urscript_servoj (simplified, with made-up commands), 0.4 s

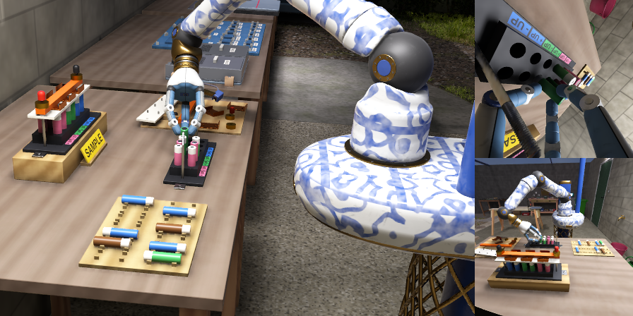R joints 41 62 2 70 28 88 -149, 478 -189 74, -11 74 -67, -9 66 74, 22, tips 0 -28 146, 14 5 151, -13 4 150. Torso joints 591. Base. Camera 269 1100 557, 6 -92 -39, -99 -9 5
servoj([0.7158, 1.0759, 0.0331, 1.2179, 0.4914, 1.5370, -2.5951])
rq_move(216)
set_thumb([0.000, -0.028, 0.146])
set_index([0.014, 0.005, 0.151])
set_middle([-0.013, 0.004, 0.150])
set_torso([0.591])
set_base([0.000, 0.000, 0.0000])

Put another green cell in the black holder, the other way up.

servoj([0.5878, 0.8830, -0.0621, 1.4531, 0.4268, 1.2342, -2.5806])
rq_move(244)
set_thumb([0.000, -0.029, 0.146])
set_index([-0.001, 0.003, 0.145])
set_middle([0.001, 0.002, 0.144])
set_base([0.000, 0.000, -0.0002])
